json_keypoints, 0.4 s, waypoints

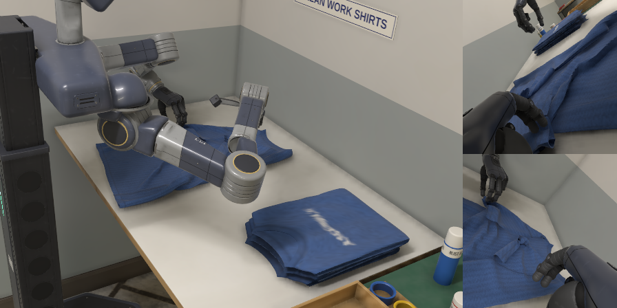R 505 -93 952, 8 12 -99, 56 82 14, 37, tips 15 21 125, 23 73 125, 6 73 126, -10 41 66, -22 39 60. L 475 288 833, 13 -32 -94, -35 87 -35, 40, tips 14 -18 124, 24 -73 125, 6 -73 125, -10 -40 66, -21 -39 60. Base. Camera -368 -1301 1692, 50 72 -47, 84 -54 7
{"right": {"points": [495.6, -107.1, 1071.0, 489.4, -116.2, 948.1, 521.1, -69.7, 956.3], "thumb": [15.0, 20.9, 124.7], "index": [23.4, 72.7, 125.4], "middle": [6.1, 72.8, 125.6], "ring": [-9.9, 40.6, 65.6], "little": [-21.6, 38.9, 59.7]}, "left": {"points": [459.4, 326.5, 945.6, 464.4, 314.0, 822.7, 485.4, 262.0, 843.4], "thumb": [14.3, -18.3, 124.4], "index": [24.1, -73.2, 125.4], "middle": [6.0, -72.8, 125.1], "ring": [-9.9, -40.0, 65.9], "little": [-21.3, -39.0, 59.6]}, "base": [0.0, 0.0, 0.000]}

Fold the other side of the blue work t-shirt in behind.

{"right": {"points": [485.5, -118.4, 1066.2, 479.9, -126.3, 943.2, 510.6, -79.1, 952.0], "thumb": [15.2, 20.9, 124.7], "index": [23.4, 72.8, 125.4], "middle": [6.1, 72.7, 125.5], "ring": [-9.9, 40.6, 65.2], "little": [-20.7, 39.3, 59.4]}, "left": {"points": [474.6, 332.9, 1016.5, 475.8, 329.7, 893.1, 499.8, 279.4, 908.2], "thumb": [15.3, -20.4, 124.4], "index": [24.2, -73.3, 125.4], "middle": [6.3, -73.6, 124.7], "little": [-20.8, -39.1, 58.8]}, "base": [-0.2, 0.0, 0.000]}
